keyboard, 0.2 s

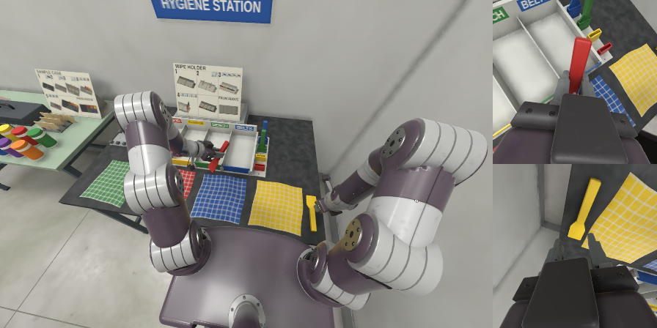R 329 680 261, 13 96 24, -94 20 -29, 48. L -132 633 515, 57 70 43, 61 -1 -79, 23. Base. Camera 806, 0 82 58, 100 0 0

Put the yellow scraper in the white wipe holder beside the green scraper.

R> f5 s7 k2 e6 j3 L> x10
